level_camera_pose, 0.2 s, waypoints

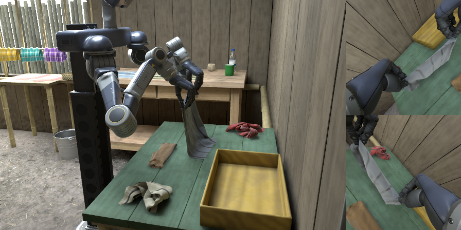R 42 340 1206, 0 100 4, 100 0 8, 0, tips 13 38 125, 18 52 126, 4 51 126, -13 46 122, -28 49 109. L 95 324 1414, -2 100 -3, -87 0 50, 0, tips 15 -41 125, 22 -51 126, 3 -47 125, -12 -47 121, -28 -49 110. Base. Camera 580, -1 30 95, 100 2 0
R511585551500600504600500508000t500500500i500500500m500500500r500500500l500500500 L524581603498600497413500550000t500500500i500500500m500500500r500500500l500500500 B500500500

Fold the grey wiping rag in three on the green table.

R508587552500600504600500508000t504528488i501483494m501493496 L521583604498600497413500550000t503472487i498518492m502507496l500499500
